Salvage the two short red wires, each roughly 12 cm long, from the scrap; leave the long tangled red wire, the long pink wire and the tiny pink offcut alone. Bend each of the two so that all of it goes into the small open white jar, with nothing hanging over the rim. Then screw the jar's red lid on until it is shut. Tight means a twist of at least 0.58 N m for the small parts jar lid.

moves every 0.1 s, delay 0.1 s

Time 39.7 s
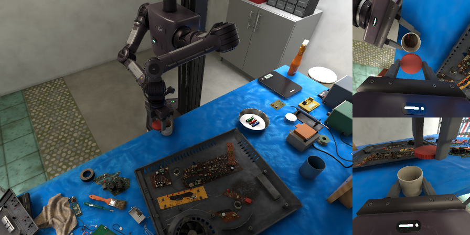C546 R490701419527529408404500472054e424677544 L482685414500600500573500431060e546594443

L520503521500479500500e517496513
L508505510500491500500e503496505
L502503503500497499500
L500500501500499500500
hold
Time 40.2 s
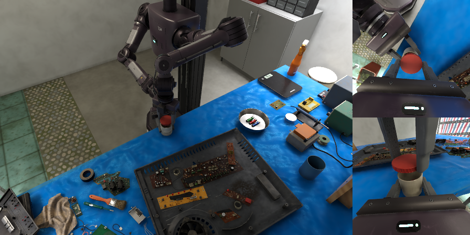C546 R490701419527529408404500472054e424677544 L489687422501600500588499453060e554591449

hold
hold
hold
L500502501
L499505501
L499508502
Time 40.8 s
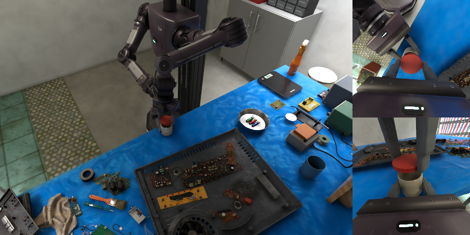C546 R490701419527529408404500472054e424677544 L489687422500600500588500453060e554592449

L499510502
L500508502
L500506501
L500504502
L500503501
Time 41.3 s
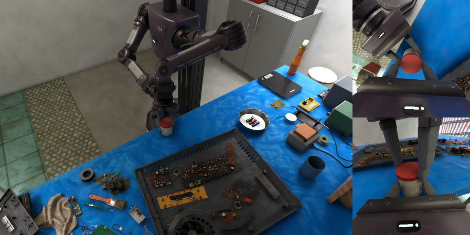C546 R490701419527530408404500472054e424677544 L489692422500600500588500453060e554594447

L501502501
hold
hold
L501500501500514500500
L501500501500529500500
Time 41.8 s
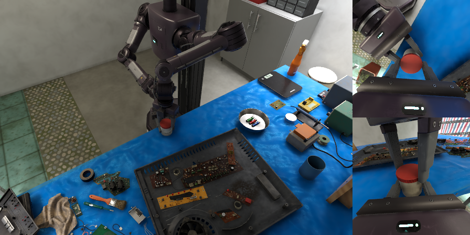C546 R490702419527529408404500472054e424677544 L489693422500600500588500453060e554594447

L501500502500541499500e491489503
L500500502499549499500
L500500502499553499500
L501500501500554500500e489486505
L501500501500554500500
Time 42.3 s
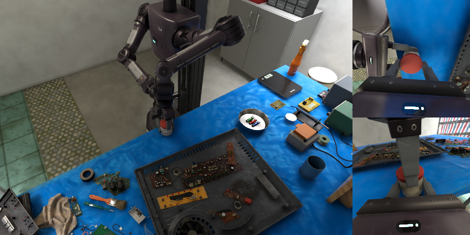C546 R490702419527529408404500472054e424677544 L489693422500600500529500404060e551589449

L501500501499554499500
L500500501499554499500
L500500501499554500500e493494502
L501500502500554500500e497498501
L501500502500553500500
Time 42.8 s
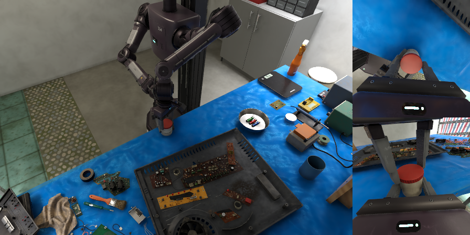C546 R490702419526529408404500472054e424677544 L489693422500600500433500426060e546583452

L500500501500553500500e498501498
L500500501500554500500e499502496
L500501501500554500500e500503496
L501500502499553500500
L501500502499553500500e498501498
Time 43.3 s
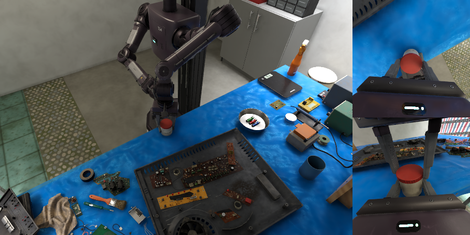C546 R490702419527530408404500472054e424677544 L489693422500600500402500519060e546583452

L500500501500554499500e497501497
L500501501500554499500e498504496
L501501501500553499500
L501500501499552500500e497500498
L501500501499550500500e499502497
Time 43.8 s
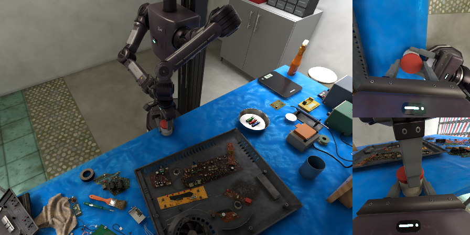C546 R490702419527529408404500472054e424677544 L489693422500600500464500593060e545582453

L501501501499545499500e497501498
L500501501499538499500e500505496
L500500501499532500500
L500500502500526500500
L500500502500517500500
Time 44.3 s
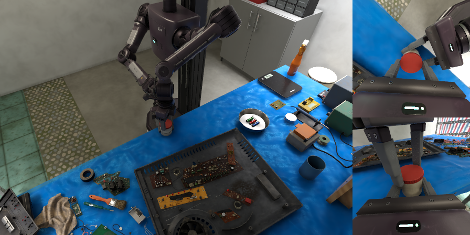C546 R489702419524529408403500474054e424677544 L489694421500600499540500592059e546583452

L500500503
hold
hold
R502498501500496500523 L500500502500504500513
hold
hold
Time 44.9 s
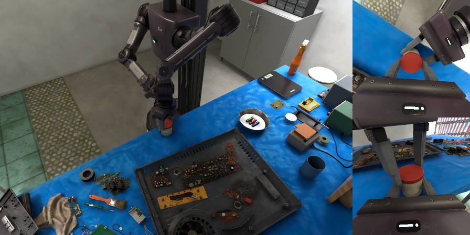C546 R489702419523529407403500475054e425677544 L489694422500600499551500586059e545582453

hold
L500499501500501500500
hold
R499499503 L500497501
R498497508 L500491501
